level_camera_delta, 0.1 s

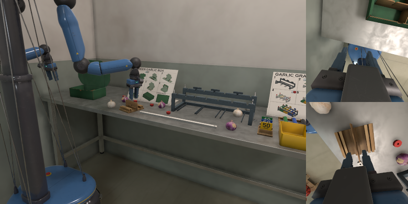R -125 340 1319, -7 99 8, 73 0 68, 30. L -763 268 1564, 9 98 19, 90 0 -43, 55. Base. Camera 435, 0 27 96, 100 -1 0

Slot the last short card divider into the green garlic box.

R500501500500500500497 L500500500 B500500500
